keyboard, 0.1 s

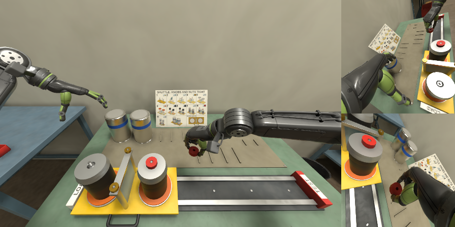R 96 392 303, 0 100 1, -75 0 66, 23, tips 15 20 124, 15 71 125, 6 45 63, -10 43 56, -22 42 50. L -331 251 369, 15 97 -19, -77 -1 -64, 96, tips 15 24 116, 21 -118 116, 4 -119 118, -13 -119 114, -28 -116 94. Base. Head 0 34. Camera 621, 0 57 82, 100 0 0

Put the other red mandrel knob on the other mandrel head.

R> a22 r9 s5 q3 x16
